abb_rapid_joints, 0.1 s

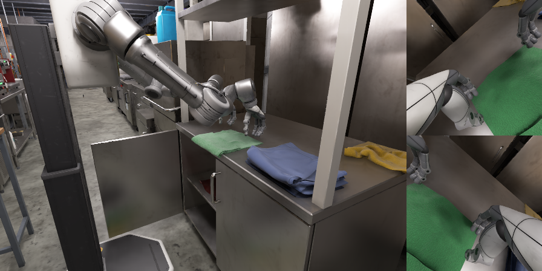R joints 41 25 -46 82 31 -75 44, 699 -137 923, -23 -2 -97, 97 11 -23, 43, tips 14 21 134, 25 80 135, 7 80 136, -11 81 131. L joints 42 19 -46 80 26 -78 45, 697 90 923, -23 2 -97, -97 10 23, 43, tips 14 -21 134, 25 -80 135, 7 -80 135, -11 -81 131. Torso joints 891. Base. Camera 19 -988 1280, 42 85 -32, 89 -45 -2
T_ROB_R: MoveAbsJ [41.3,25.3,-46.4,82.4,30.5,-75.5,43.6], vmax, fine, tool0;
T_ROB_R: g_MoveTo 43.0;
T_ROB_R: Set_thumb [13.7,21.2,134.2];
T_ROB_R: Set_index [24.8,80.4,135.4];
T_ROB_R: Set_middle [6.5,80.4,135.7];
T_ROB_R: Set_ring [-11.4,80.5,131.5];
T_ROB_L: MoveAbsJ [42.1,19.3,-46.0,79.8,26.4,-77.6,45.1], vmax, fine, tool0;
T_ROB_L: g_MoveTo 42.7;
T_ROB_L: Set_thumb [13.7,-21.2,134.5];
T_ROB_L: Set_index [25.0,-80.0,135.3];
T_ROB_L: Set_middle [7.0,-80.2,135.2];
T_ROB_L: Set_ring [-11.3,-80.9,131.5];
Set_torso [891.4];
Set_base [0.0,0.0,0.0];

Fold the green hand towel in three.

T_ROB_R: MoveAbsJ [41.1,24.6,-46.9,80.2,27.8,-71.6,43.8], vmax, fine, tool0;
T_ROB_R: g_MoveTo 43.3;
T_ROB_R: Set_thumb [14.0,20.8,134.2];
T_ROB_R: Set_ring [-11.4,80.7,131.5];
T_ROB_L: MoveAbsJ [41.7,19.0,-46.7,78.2,23.7,-73.9,45.5], vmax, fine, tool0;
T_ROB_L: g_MoveTo 42.6;
T_ROB_L: Set_thumb [13.9,-21.8,134.5];
Set_base [-0.1,0.1,0.0];
